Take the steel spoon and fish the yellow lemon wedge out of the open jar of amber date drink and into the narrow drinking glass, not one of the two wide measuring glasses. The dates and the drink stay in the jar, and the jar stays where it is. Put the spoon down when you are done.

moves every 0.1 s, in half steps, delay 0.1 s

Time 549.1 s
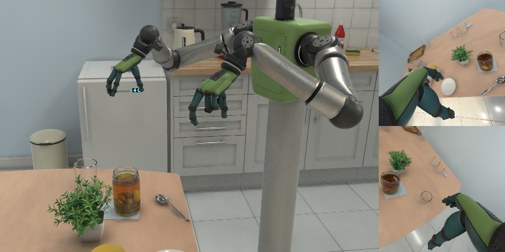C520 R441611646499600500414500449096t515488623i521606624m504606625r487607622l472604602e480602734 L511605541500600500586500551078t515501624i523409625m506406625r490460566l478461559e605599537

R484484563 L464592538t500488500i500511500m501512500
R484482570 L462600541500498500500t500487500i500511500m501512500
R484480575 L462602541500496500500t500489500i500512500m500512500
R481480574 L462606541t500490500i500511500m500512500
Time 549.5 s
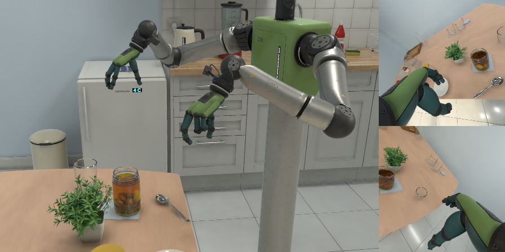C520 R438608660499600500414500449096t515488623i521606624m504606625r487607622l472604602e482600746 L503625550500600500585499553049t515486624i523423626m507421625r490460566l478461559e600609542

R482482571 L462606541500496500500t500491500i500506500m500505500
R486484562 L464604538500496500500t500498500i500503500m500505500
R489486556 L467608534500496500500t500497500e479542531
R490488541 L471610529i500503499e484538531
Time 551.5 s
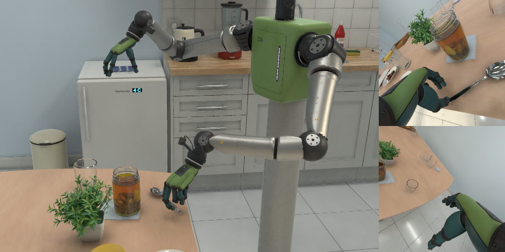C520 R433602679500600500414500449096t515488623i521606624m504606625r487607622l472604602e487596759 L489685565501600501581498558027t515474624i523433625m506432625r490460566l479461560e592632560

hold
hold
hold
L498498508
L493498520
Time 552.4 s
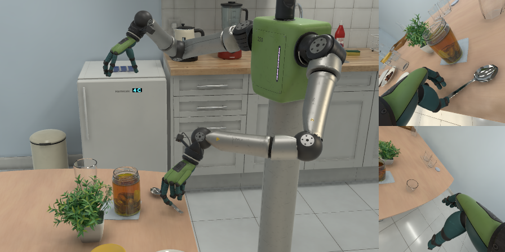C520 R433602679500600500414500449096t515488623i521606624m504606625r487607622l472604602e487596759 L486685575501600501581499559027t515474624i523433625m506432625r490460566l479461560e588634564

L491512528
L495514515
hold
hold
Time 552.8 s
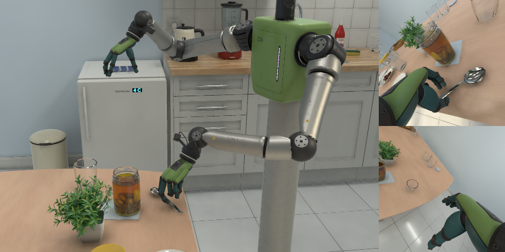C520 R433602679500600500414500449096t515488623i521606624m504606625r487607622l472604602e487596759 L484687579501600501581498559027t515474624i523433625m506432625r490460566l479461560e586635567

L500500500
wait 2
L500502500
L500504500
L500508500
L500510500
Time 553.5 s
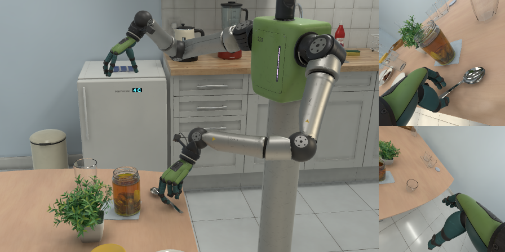C520 R433602679500600500414500449096t515488623i521606624m504606625r487607622l472604602e487596759 L484688579501600501581498559027t515474624i523433625m506432625r490460566l479461560e586635567

L500510500
L500510500
L500510500
L500510500
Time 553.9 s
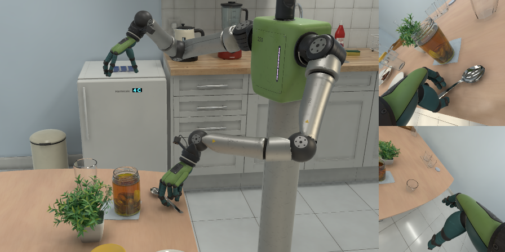C520 R433602679500600500414500449096t515488623i521606624m504606625r487607622l472604602e487596759 L484690579501600501581498559027t515474624i523433625m506432625r490460566l479461560e586636567

L500510500
L500508500
L500500500
Li500499500
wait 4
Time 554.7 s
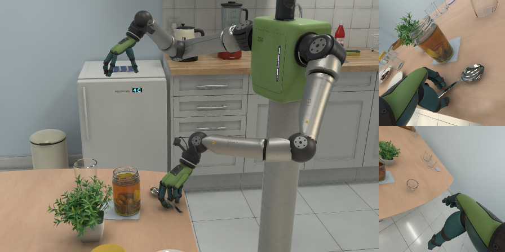C520 R433602679500600500414500449096t515488623i521606624m504606625r487607622l472604602e487596759 L484691579501600501581498559027t515474624i523432625m506433625r490460566l479461560e586636568

hold
hold
L500498500
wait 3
Lt500495500i500504500m500505500
hold
Lt500495500i500505500m500505500
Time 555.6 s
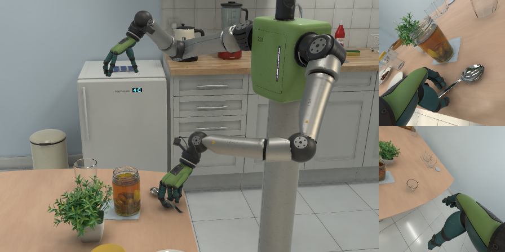C520 R433602679500600500414500449096t515488623i521606624m504606625r487607622l472604602e487596759 L484691579501600501581498559025t515473624i523433625m506433625r490460566l479461560e586636568

Lt500495500i500505500m500505500
Lt500496500i500505500m500505500
Lt500496500i500505500m500505500
Lt500495500i500505500m500506500
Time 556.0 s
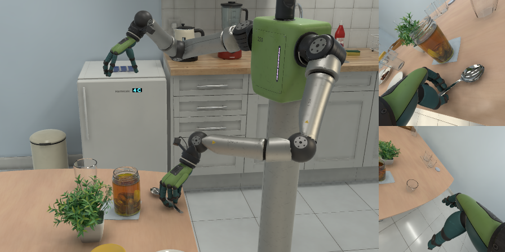C520 R433602679500600500414500449096t515488623i521606624m504606625r487607622l472604602e487596759 L484691579501600501581498559011t515466624i523440625m506441626r490460566l479461560e586636568

Lt500495500i500505500m500506500
Lt500500499i500505500m500501500
Lt500497499i500501500m500503499
Lt500492498i499502499m499504498r500500499l500500499
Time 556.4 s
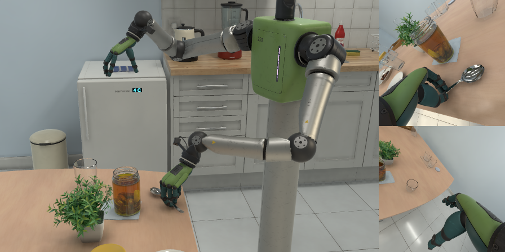C520 R433602679500600500414500449096t515488623i521606624m504606625r487607622l472604602e487596759 L484691579501600501581499559006t515465625i524444626m507444627r490460566l479461560e586636568

Lt501489497r500500497l500500497
Li499503498m500505497l501500497
Lr500500497
Lt501492498i500504499m500505498r500500497l501499498
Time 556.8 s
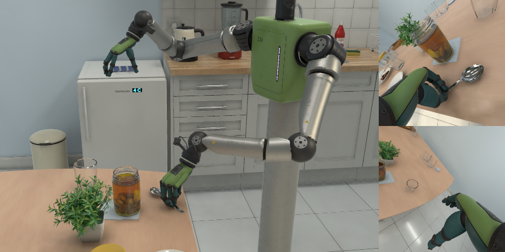C520 R433602679500600500414500449096t515488623i521606624m504606625r487607622l472604602e487596759 L484691579501600501581498559005t515464624i523444625m507445626r490460563l479461557e586636568

Lr500500497l500500498
hold
L503500501500496500500r500500497l500500498
L508500505500488500500
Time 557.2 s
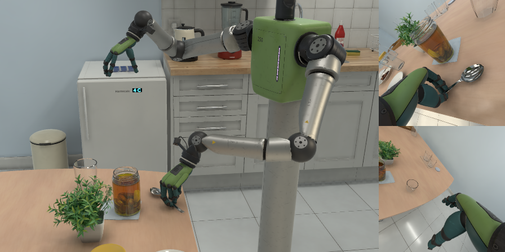C520 R433602679500600500414500449096t515488623i521606624m504606625r487607622l472604602e487596759 L484691579501600501581498559005t515464625i524444626m507445626r490460561l479461555e586636568

L513502513500474500500
L521502523500460500500r499499499l500499499
L526502531500450500500
L525502534500444500500
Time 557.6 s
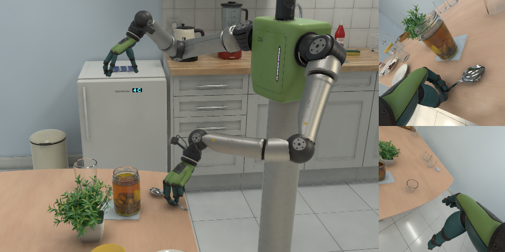C520 R433602679500600500414500449096t515488623i521606624m504606625r487607622l472604602e487596759 L488691582501600501565498576005t515464625i524444626m507445626r490460558l479460553e586641575

L521502539500442500500r500498499l500499499
L517502541499442498500e469518561
L514502543499442498500e463512562
L510502543500442500500
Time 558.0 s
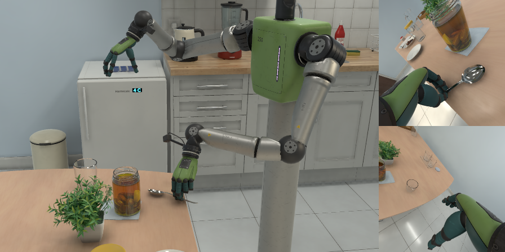C520 R433602679500600500414500449096t515488623i521606624m504606625r487607622l472604602e487596759 L492691591500600502528498596001t515461624i524445625m506446626r490458557l478459552e580645587

L503502545500444500500
L500502542499446498500t500496499i499503499m500503499
L498502536499454498500
L497502525500470500500e472492531
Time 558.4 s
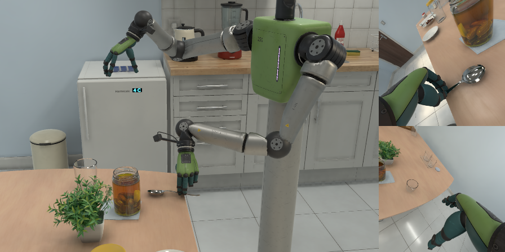C520 R433602679500600500414500449096t515488623i521606624m504606625r487607622l472604602e487596759 L493691600500600502487498599000t515458623i523447625m506447625r490458557l478459552e571646602

L497500514500482500500e480490510
L499502505
hold
hold
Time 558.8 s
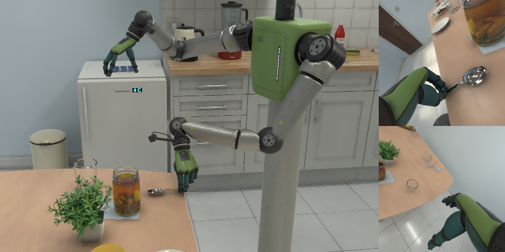C520 R433602679500600500414500449096t515488623i521606624m504606625r487607622l472604602e487596759 L492691602499600501475499597000t515458623i523447625m507447625r490458557l478459552e569645603

hold
Lt501498499i500500499m499501499r500500501l500500501
L500502500t500505500i500495500m500495499r500500502l500500502
Lt500512501i501489501m500489500r500502506l501502505
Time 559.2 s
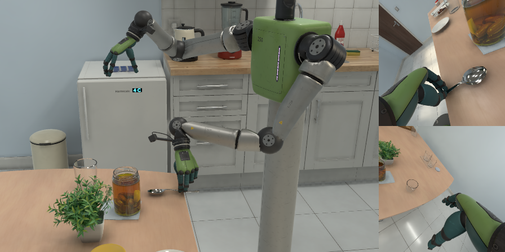C520 R433602679500600500414500449096t515488623i521606624m504606625r487607622l472604602e487596759 L492691602499600501475499597000t515458623i523446625m506447625r490458558l478459552e569645603

Lt500514502i501488501m500487501r500501504l501502506
Lt500513501m500491501
Lt500506500r500500502l500501503
Lt500502500
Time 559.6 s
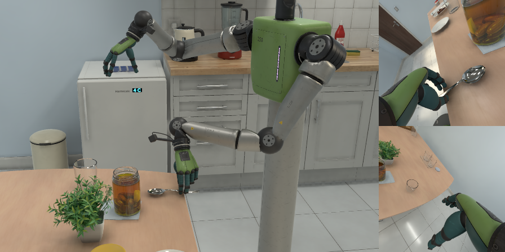C520 R433602679500600500414500449096t515488623i521606624m504606625r487607622l472604602e487596759 L492691602499600501475499597023t515472624i524435625m506434625r490459563l479461558e569645603

Lr500500502
Li499499500r500500502
hold
Lr500501501
hold
Li501500500
L503500501t500503500i501496500m500496500
L511500503503500501500
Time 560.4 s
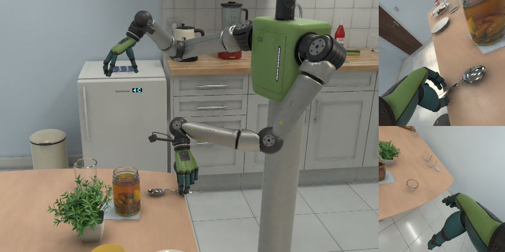C520 R433602679500600500414500449096t515488623i521606624m504606625r487607622l472604602e487596759 L492691602499600501475499597025t515473625i524433625m506434625r490460566l478461560e569645603

L522498506505500501500t500503500i500497500
L533498508508500502500
L534500506515500505500
L531504500526500508500
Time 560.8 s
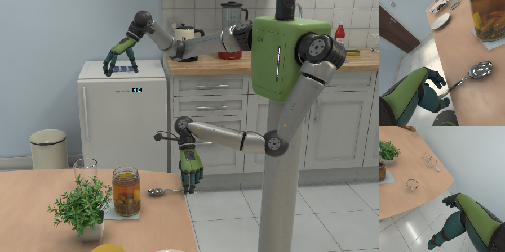C520 R433602679500600500414500449096t515488623i521606624m504606625r487607622l472604602e487596759 L498691604498600507476493597032t515476625i524430625m506430626r490460566l478461560e573647602

L522504494537500511500
L513506490545498517500e549510466
L508510486552498520500e548500441
L506510483556498520500e550498440
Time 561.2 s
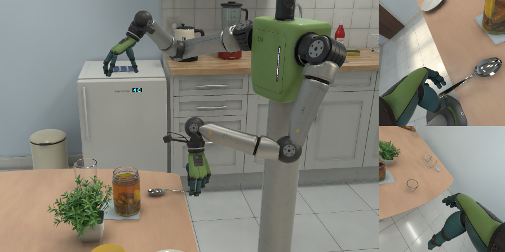C520 R433602679500600500414500449096t515488623i521606624m504606625r487607622l472604602e487596759 L502692603486591540478458588032t515477625i524430625m506430626r490460566l478461560e587651594

L505510485556498520500e549502466
L504512488556500520500
L503512486556500520500
L503514486556498520500
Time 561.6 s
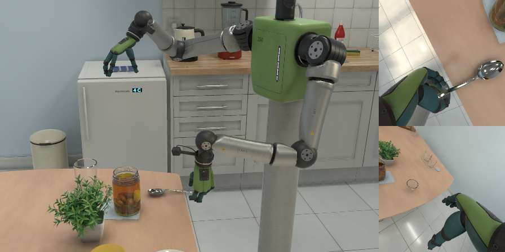C520 R433602679500600500414500449096t515488623i521606624m504606625r487607622l472604602e487596759 L502693602475567570485426566032t515477625i524430625m506430626r490460566l478461560e595652589

L504516488553498519500
L505514490551498519500
L503510493541498515500
L502508496529498510500
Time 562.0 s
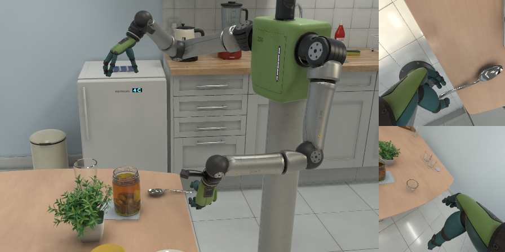C520 R433602679500600500414500449096t515488623i521606624m504606625r487607622l472604602e487596759 L502695600467532589496405532032t515477625i524430625m506430626r490460566l478461560e600653590

L501506497517500506500
L502502499507500503500
hold
hold
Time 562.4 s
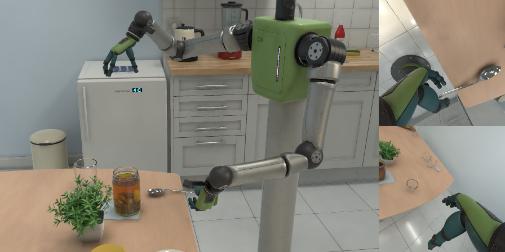C520 R433602679500600500414500449096t515488623i521606624m504606625r487607622l472604602e487596759 L503695600465520592500402521032t515477625i524430625m506430626r490460566l478461560e600653591

hold
L497502507t500494500i500505500m500505500
L494502513
L493502516t500494500i500505500m500506500
L497502514t500495500i500505500m500506500
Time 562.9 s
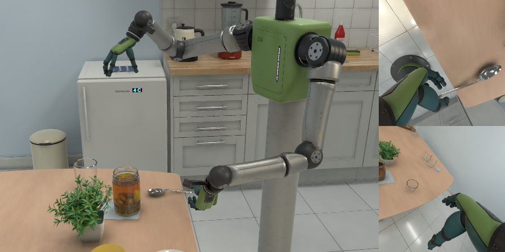C520 R433602679500600500414500449096t515488623i521606624m504606625r487607622l472604602e487596759 L502695602465520591500402522023t515472625i524434625m506434626r490460566l478461560e600654592

L497500511t500495500i500505500m500506500
Lt500495500i500505500m500506500
L498500501t500495500i500506500m500506500
Lt500495500i500506500m500506500
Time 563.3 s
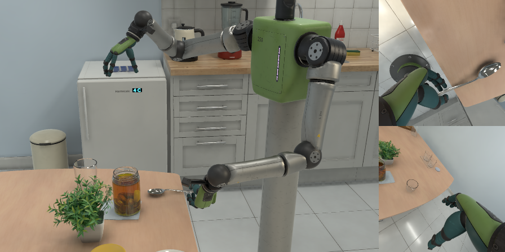C520 R433602679500600500414500449096t515488623i521606624m504606625r487607622l472604602e487596759 L501695604465520591500402522012t515467625i524439626m506441626r490460566l478461560e600654593

Lt500495500i500506500m500506500
Lt500495500i500506500m500505500
Lt500498499i500503499m500502499
Lt502484493i498507496m499508495r500500499l501499499
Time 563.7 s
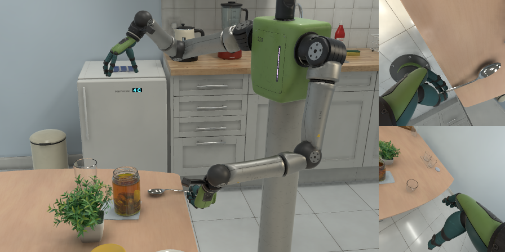C520 R433602679500600500414500449096t515488623i521606624m504606625r487607622l472604602e487596759 L501695604465520591500402522001t515462625i524446626m507446626r490460566l478461560e600654593

Lt504469485i496512494m498515491r500500497l501500497
Lt506461477i495517491m498519488l501500497
Lt506463478r500500497l501500497
Lm496520488r500500497l501500497
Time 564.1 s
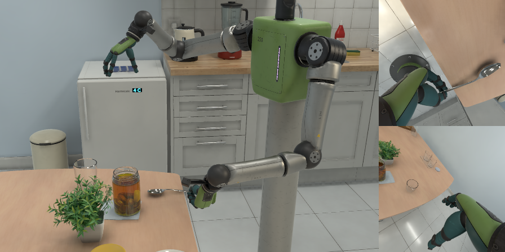C520 R433602679500600500414500449096t515488623i521606624m504606625r487607622l472604602e487596759 L501695604465520591500402522000t515459623i524449624m508447625r490460563l479461557e600654593

Lt506463479
Li494516492r500500497l500500498
hold
Lm498520487r500499497l500499498
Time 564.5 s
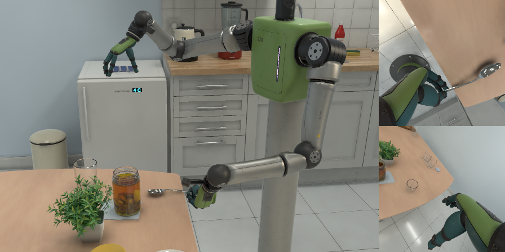C520 R433602679500600500414500449096t515488623i521606624m504606625r487607622l472604602e487596759 L501695604465520591500402522000t515459624i525449624m506447625r490460560l479461554e600654593

hold
L500494500
L500484500r499499499l500499499
L497470499497502499500
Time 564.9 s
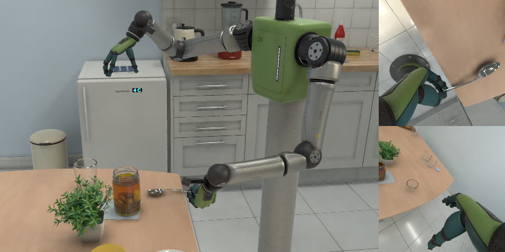C520 R433602679500600500414500449096t515488623i521606624m504606625r487607622l472604602e487596759 L501694604465520591500402522000t515459623i524448625m507447625r490459557l479460552e600654593

L493456497493506500500
L480436491485512502500i495518491r500499499l500499499
L470422485475520501500
L458410481463528501500
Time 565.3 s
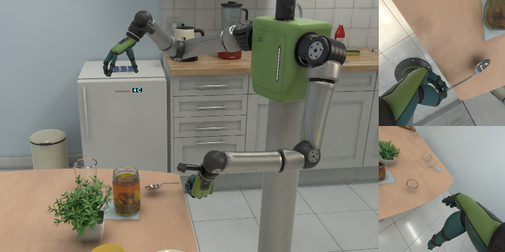C520 R433602679500600500414500449096t515488623i521606624m504606625r487607622l472604602e487596759 L498681602473531591503406533000t516459624i523447625m507449624r490458556l478458551e595651588

L452404478454534502500i496520490m498518489r500498499
L446400476453538503500
L443396478450540502500
L444400480450538502500
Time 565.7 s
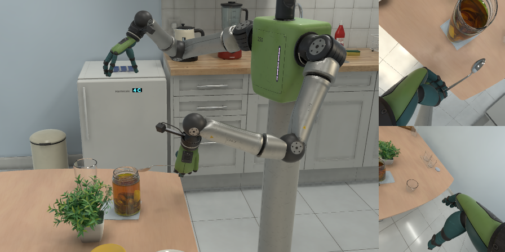C520 R433602679500600500414500449096t515488623i521606624m504606625r487607622l472604602e487596759 L489664597493558581515420558000t516459624i523447625m506449624r490457556l478458551e581642579

L444398480448538503500
L445400479448540503500
L447404481450540502500t504463479m499516490e428398473
L451418485453540500500e440392473
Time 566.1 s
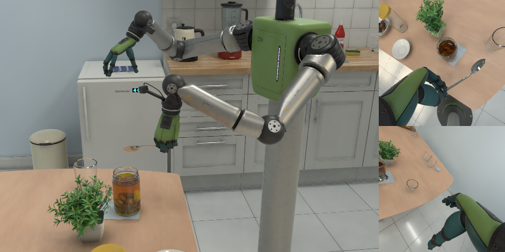C520 R433602679500600500414500449096t515488623i521606624m504606625r487607622l472604602e487596759 L478643591512585552536448577000t516459624i523447625m506449624r490457556l478458551e562624573

L452428487452540498500e447388478
L456444489452542494500e452388487
L461458489454542490500e458396497
L463470489458542488500e463420513
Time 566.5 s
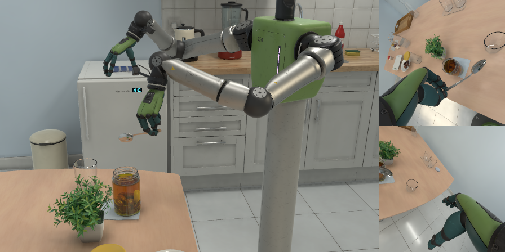C520 R433602679500600500414500449096t515488623i521606624m504606625r487607622l472604602e487596759 L468629586526596512559474576000t516459624i523447625m505449624r490457556l478458551e549600568

L465478493457542486500t503464479e469446526
L466482494456544485500
L467482492456544485500
L469482491455544487500
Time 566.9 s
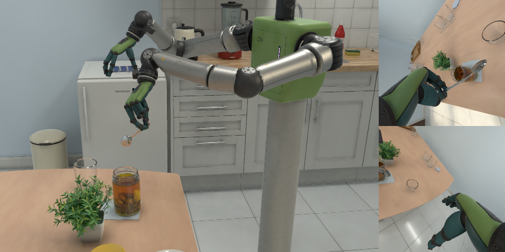C520 R433602679500600500414500449096t515488623i521606624m504606625r487607622l472604602e487596759 L460624582535587466582489556000t515459624i523447625m505449624r490457556l478458551e541584575

L470484492455544487500
L470484492457542486500
L471484490456544485500
L472484489456544485500
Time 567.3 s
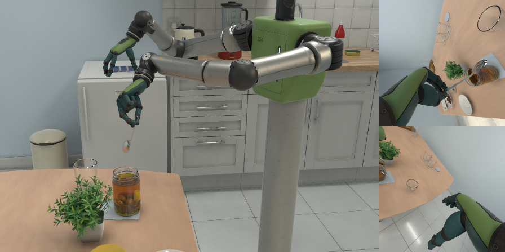C520 R433602679500600500414500449096t515488623i521606624m504606625r487607622l472604602e487596759 L454620579528569433594494533000t515459624i523447625m505449624r490457556l478458551e539581577

L472486489457544486500
L472486489457542486500
L475486485457542486500
L476488484459542485500
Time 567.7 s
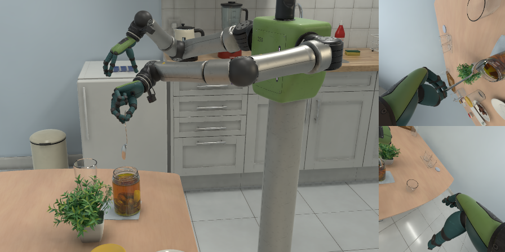C520 R433602679500600500414500449096t515488623i521606624m504606625r487607622l472604602e487596759 L447615576508540409599489504000t515459624i523447625m505449624r490457556l478458551e539578577

L479494485462538488500
L482500490472528491500
L489506493480520493500
L493508497488512496500t502464479m499516490
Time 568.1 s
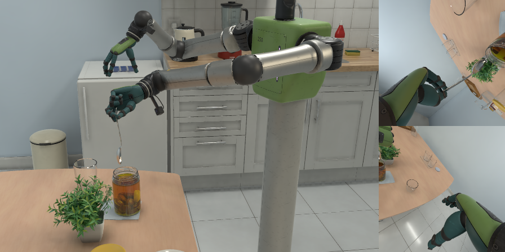C520 R433602679500600500414500449096t515488623i521606624m504606625r487607622l472604602e487596759 L442614572485514402596478482000t515459624i523447625m505449625r490457556l478458551e541576572

L498510497
hold
L500502500
hold
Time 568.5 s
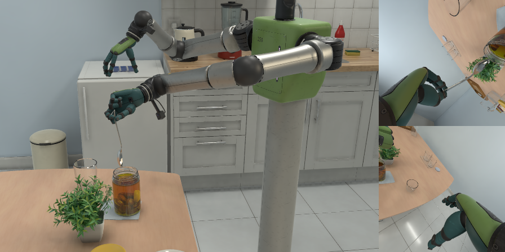C520 R433602679500600500414500449096t515488623i521606624m504606625r487607622l472604602e487596759 L441615572483512402595476480000t515459624i523447625m506449625r490457556l478458551e541576572

hold
L500502500501500495500
L499506498501502490500
L499508498502502485500
L499514498505502481500
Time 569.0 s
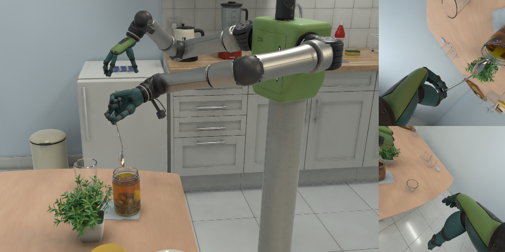C520 R433602679500600500414500449096t515488623i521606624m504606625r487607622l472604602e487596759 L441616572483514402594472479000t515459624i523447625m506449625r490457556l478458551e541576572

L497522499504502484500
L497532499503500486500
L499540498501500490500e493512511
L498546501e494516513
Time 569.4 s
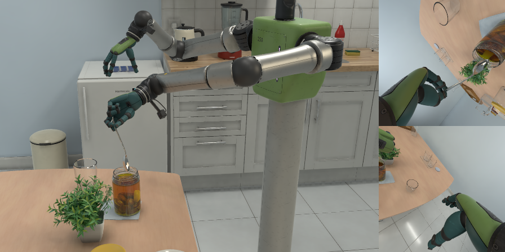C520 R433602679500600500414500449096t515488623i521606624m504606625r487607622l472604602e487596759 L441621572484519403590462478000t515459624i523447625m506449625r490457556l478458551e541577573

L498550501501500497500
L498552501501500497500
L498548501498500497500
L498544501498500497500
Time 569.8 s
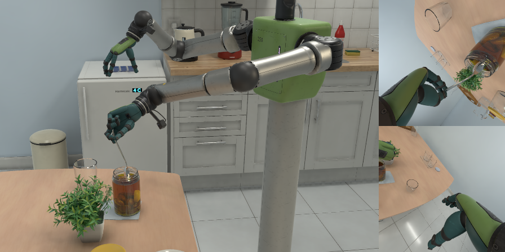C520 R433602679500600500414500449096t515488623i521606624m504606625r487607622l472604602e487596759 L441634572485518403589459478000t515459624i523447625m506449625r490457556l478458551e539584577

L496536500500500496500
L496532500
L496528500500502496500
L496526500499502494500
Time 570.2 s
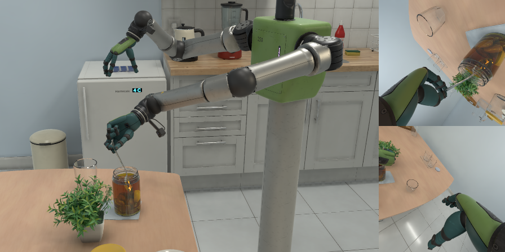C520 R433602679500600500414500449096t515488623i521606624m504606625r487607622l472604602e487596759 L440641572485519403587456478000t515459624i523447625m506449625r490457556l478458551e538588580

L494524501500500493500
L494522501500500493500
L496518500499500491500
L497514499498500492500
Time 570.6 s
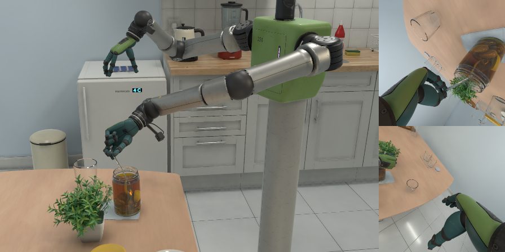C520 R433602679500600500414500449096t515488623i521606624m504606625r487607622l472604602e487596759 L438645572486519403585451478000t515459624i523447625m506449625r490457556l478458551e537591584

L497514502500500493500
L496514500499500491500
L491514501499500487500
L488514503499500482500e491518536
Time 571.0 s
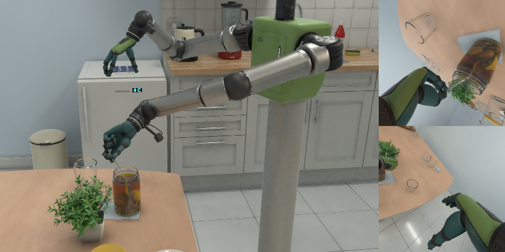C520 R433602679500600500414500449096t515488623i521606624m504606625r487607622l472604602e487596759 L437648572487519403581445479000t514459624i523447625m506449625r490457556l478458551e535592589

L484508505498502480500e491522543
L481502507497508479500e491516543
L482496513496516481500e496510524
L488496514495520484500e502506499
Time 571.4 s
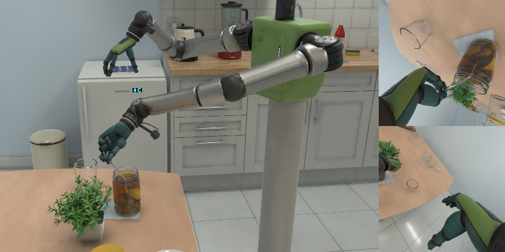C520 R433602680500600500414500449096t515488623i521606624m504606625r487607622l472604602e487596759 L433648574485518403571433476000t515459624i523447625m506449625r490457556l478458551e534596596

L492496514496524486500e506502483
L493496516497524488500
L494496517497524488500
L497496518496524486500t501464479i496519490
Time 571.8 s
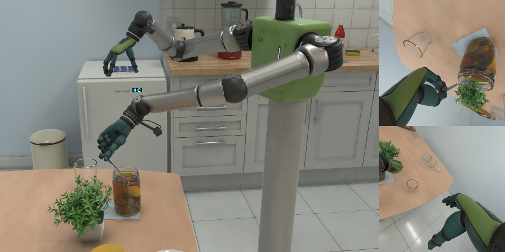C520 R433602679500600500414500449096t515488623i521606624m504606625r487607622l472604602e487596759 L431648577471518406560427468000t515459624i523447625m506449625r490457556l478458551e535596593

L499498517495524487500e511508479
L500498519493524488500e511512479
L502500520493524488500e509504480
L502498522494524490500e507496480
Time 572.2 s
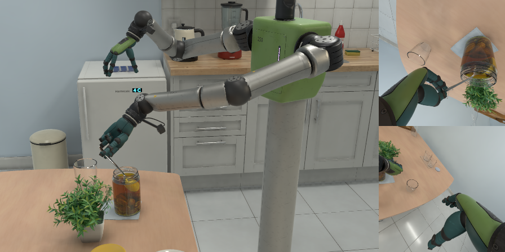C520 R433602679500600500414500449096t515488623i521606624m504606625r487607622l472604602e487596759 L430647582454517413544419461000t514459624i523448625m506448625r490457556l478458551e537597588

L504500519492524491500
L506500517491524489500
L507502519493524488500
L508502521493524488500
